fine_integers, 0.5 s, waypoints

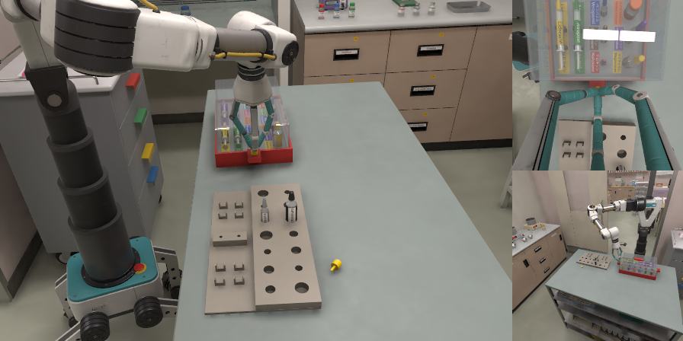R 435 -315 76, 5 20 -98, 70 -70 -10, 0, tips 0 -5 200, 6 4 200, -6 4 200. Base. Camera 151 -1183 629, 26 78 -57, 94 -34 -4
43528,-31502,7597,-27520,-11240,-1825,0,0,-485,20014,598,397,20011,-589,386,20005,0,0,0

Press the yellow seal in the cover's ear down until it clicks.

43410,-31469,5593,-27507,-11239,-1961,6280,0,3543,17645,-4219,-2396,16559,4165,-2420,16640,12,-67,4
